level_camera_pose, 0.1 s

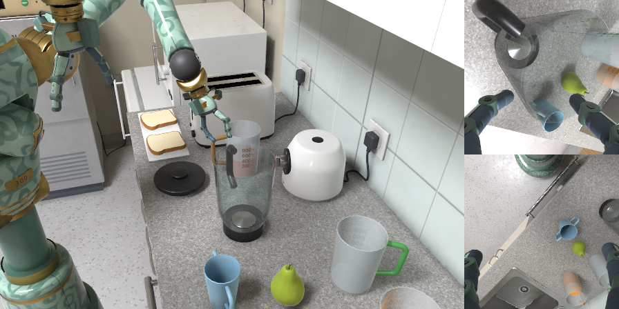R -202 241 509, 0 100 0, 47 0 88, 83, tips 0 -50 96, 0 49 97. L -25 478 774, 43 86 -28, 71 -51 -47, 40, tips 0 26 96, 0 -25 97. Camera 720, 0 56 83, 100 0 0
R450560377500600500547500588083t500500500i500500500 L494620444543586472571449453040t500500500i500500500

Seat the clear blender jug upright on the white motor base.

R449560377500600500547500588083 L493620443543586472571449453040
